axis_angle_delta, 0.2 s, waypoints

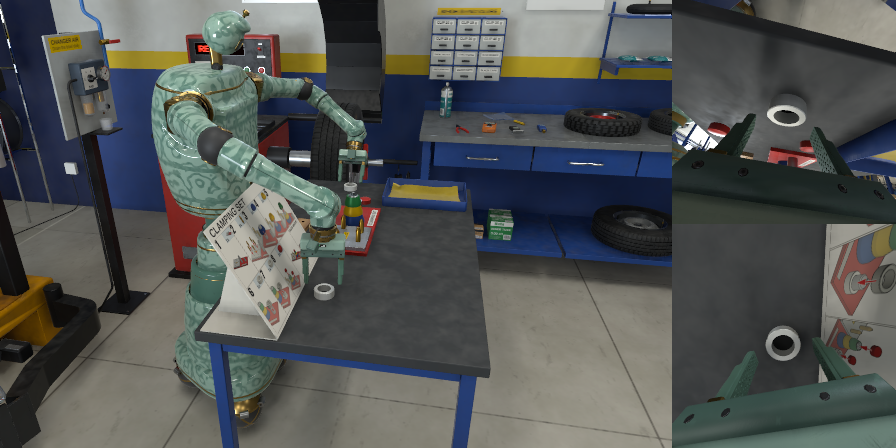R 517 -458 52, -1 -1 -100, -98 -19 1, 76. L 425 341 42, 1 -58 -82, 100 1 0, 76. Base. Camera 810 -1551 723, -21 89 -41, 97 23 -1

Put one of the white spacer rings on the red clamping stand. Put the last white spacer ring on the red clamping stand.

right position: 0.2 0.3 -2.3; rotation: -0.18 -0.98 0.02 0.2
left position: 0.0 0.0 -1.5; rotation: 0.22 -0.77 0.60 0.1
base: 0.0 0.0 0.0
